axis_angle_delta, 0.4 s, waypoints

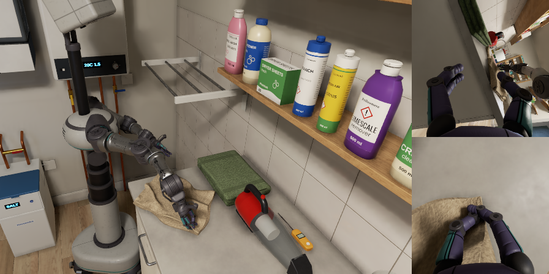R 247 -672 33, 29 -44 -85, -80 -60 3, 0, tips 0 0 95, 8 -11 92, -8 4 98. L 321 -176 23, 38 -92 -8, -43 -25 87, 45, tips 0 29 96, 8 -28 97, -8 -28 97. Camera -66 -1328 843, 40 76 -51, 90 -43 6

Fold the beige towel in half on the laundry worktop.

right position: -0.5 -0.4 -0.6; gripper: 2.3; thumb: 0.0 -2.1 0.1; index: 0.0 2.8 0.5; middle: 0.0 1.7 -0.1
left position: 0.0 0.0 0.0; rotation: -0.44 -0.83 0.35 0.2; gripper: 4.6; thumb: 0.0 0.0 0.0; index: 0.0 0.0 0.0; middle: 0.0 0.0 0.0
